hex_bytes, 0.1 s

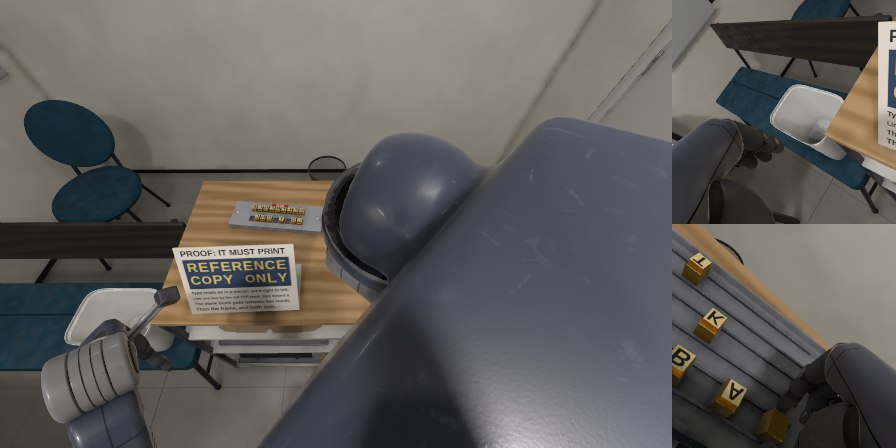R 376 745 604, 0 100 0, -12 0 99, 16, tips 15 25 125, 15 68 126, 7 44 74, -10 40 66, -21 39 59. L -354 542 107, 0 100 0, 88 0 -47, 96, tips 15 12 123, 21 -106 124, 4 -106 125, -13 -107 122, -28 -104 102. Base. Head -62 54. Camera 772, 0 81 59, 100 0 0

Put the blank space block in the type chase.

800800800800800800ED480080C8008067F2801800800800800800800800800800800800800800800800000800800800800800800800800800800800800800800800800800800800800
